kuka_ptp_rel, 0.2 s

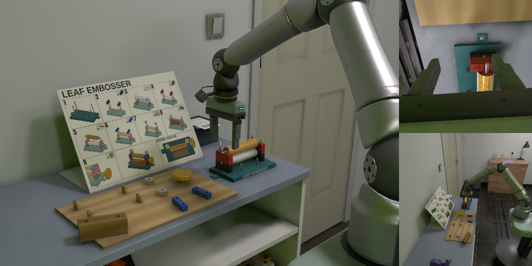R joints 35 41 35 90 -27 57 -84, 597 -117 125, 0 0 -100, 100 4 0, 72. Torso joints 501. Base. Camera -312 778 576, 71 -63 -32, -66 -75 0

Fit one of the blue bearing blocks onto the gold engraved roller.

PTP_REL {A1 -3.79, A2 -2.50, A3 0.09, A4 6.58, A5 -0.21, A6 -4.14, A7 5.62}
